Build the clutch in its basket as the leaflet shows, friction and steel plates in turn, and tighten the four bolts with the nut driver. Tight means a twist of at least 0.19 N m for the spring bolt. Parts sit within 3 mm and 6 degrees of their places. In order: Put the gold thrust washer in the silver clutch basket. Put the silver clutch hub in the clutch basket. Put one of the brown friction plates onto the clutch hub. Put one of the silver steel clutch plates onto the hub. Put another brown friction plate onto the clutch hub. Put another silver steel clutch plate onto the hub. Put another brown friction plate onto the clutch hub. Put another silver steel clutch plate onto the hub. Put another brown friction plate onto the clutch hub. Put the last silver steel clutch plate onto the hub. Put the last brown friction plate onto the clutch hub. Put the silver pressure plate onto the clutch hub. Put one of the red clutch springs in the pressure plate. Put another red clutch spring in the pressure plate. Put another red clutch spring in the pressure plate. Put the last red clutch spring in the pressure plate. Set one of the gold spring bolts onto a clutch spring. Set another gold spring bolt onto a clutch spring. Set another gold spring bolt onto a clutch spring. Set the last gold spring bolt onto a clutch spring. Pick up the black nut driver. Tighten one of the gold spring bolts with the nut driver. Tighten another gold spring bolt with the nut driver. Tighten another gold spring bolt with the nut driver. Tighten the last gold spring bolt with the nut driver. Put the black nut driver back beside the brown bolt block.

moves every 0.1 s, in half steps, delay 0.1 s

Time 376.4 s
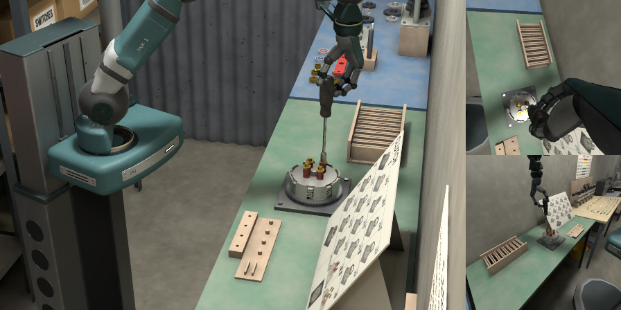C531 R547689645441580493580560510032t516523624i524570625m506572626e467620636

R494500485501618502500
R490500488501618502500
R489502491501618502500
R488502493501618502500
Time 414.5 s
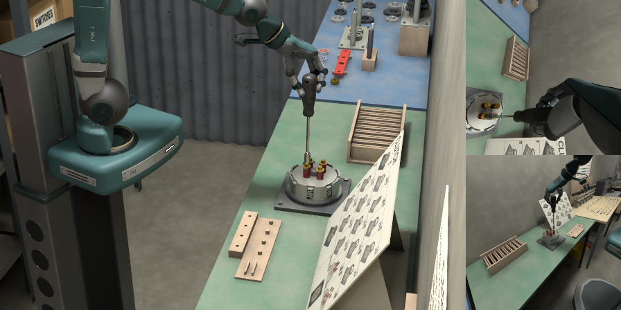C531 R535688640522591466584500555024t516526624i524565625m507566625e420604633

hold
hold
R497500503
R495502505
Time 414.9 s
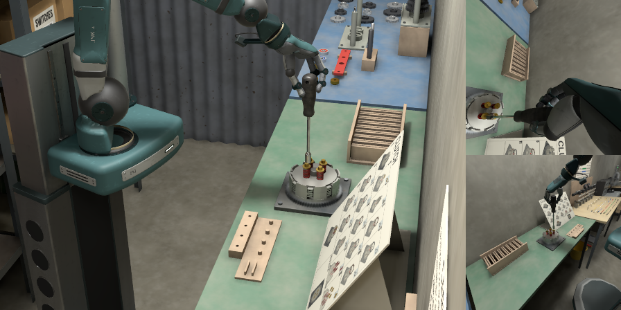C531 R535688640522591466584500555024t516526624i524565625m506566625e420604633

R495506505
R497508505
R499508502
R499508502500500500500
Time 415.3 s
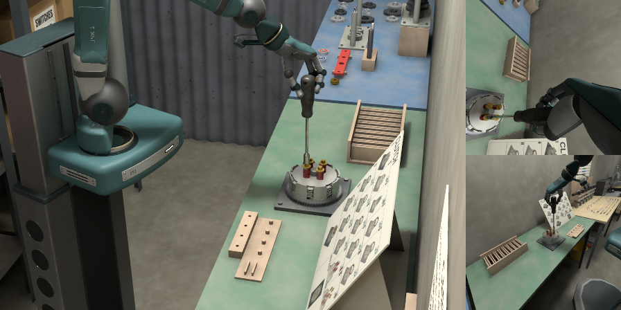C531 R534689641522591466583500555024t516526624i524565625m506566625e420604633

hold
R500502500
hold
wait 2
R500502500502502501500t500524493i498489497m499488496
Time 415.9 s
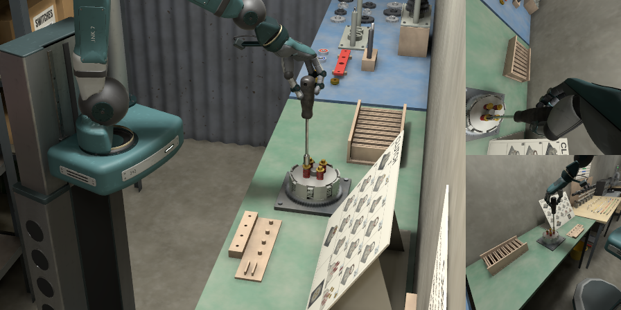C531 R534690641523591466583500555024t516526624i524565625m506566625e420604633

R501500498508510506500t499516496i499492498m500492497
R503500495522530512500t499512497i499494499m500494498
R505502495538550516500t499509498i500496499m500495498
R506502492546562514500t500508498i500497499m500496499
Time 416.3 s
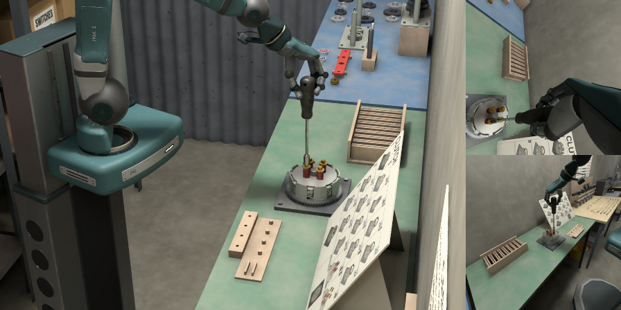C531 R534690641513596474590500543026t514525624i524565625m506567625e421604633

R504502491547566511500t501506499i500498499m500497499
R500504492545566506500t501505499
R498504492546566499500i499499500m500497500
R497504490546566493500t501504499m500498500
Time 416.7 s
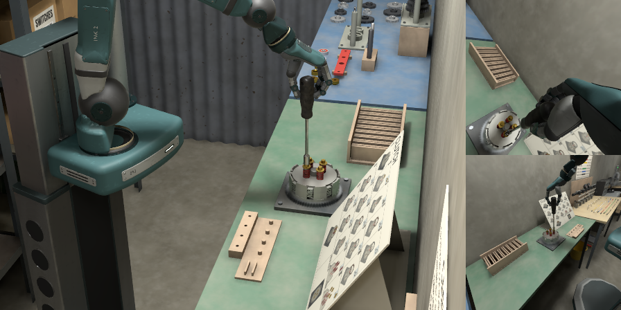C531 R534690641501600505600500497026t514524624i524565625m506566624e424604633

R495506491547564489500
R493508491549562482500t502503500
R491508492551558475500
R490510493551554467500t501503500i500499500m500499500
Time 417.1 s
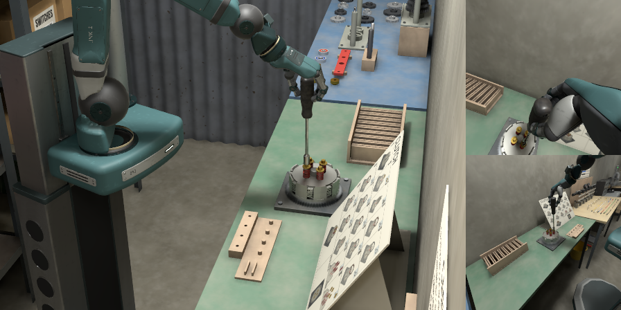C531 R534691641519592535589500454027t515524624i524566625m506566625e419604633

R490510495548544463500
R493510496532528474500
R497510497
R501510498
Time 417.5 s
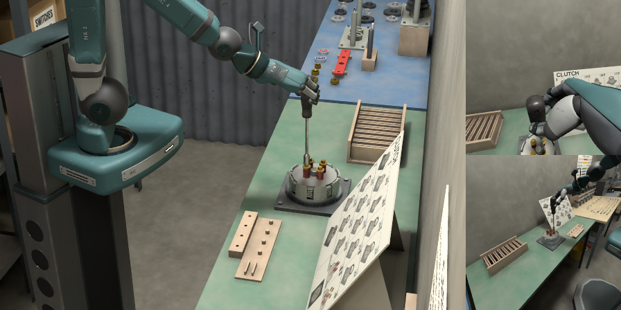C531 R533692641546573550573500432027t515524625i524566626m506566625e415604633

R502508499
R500506500
hold
hold
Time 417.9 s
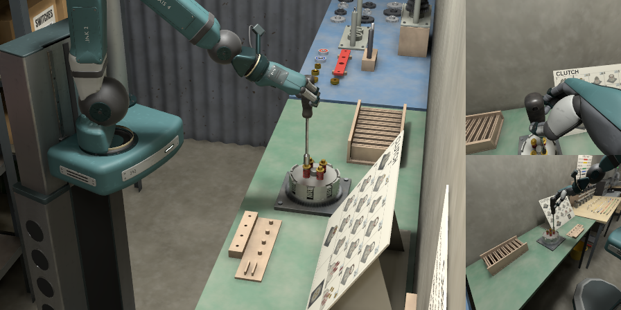C531 R534693641546573550573500432026t515525624i524566626m506566625e416604633

hold
Rt500509498i499495498m500496499
R499498498t501520495i498489497m500491497
R499492498t502530489i498484494m499487494
R500484500t503531489m499487495
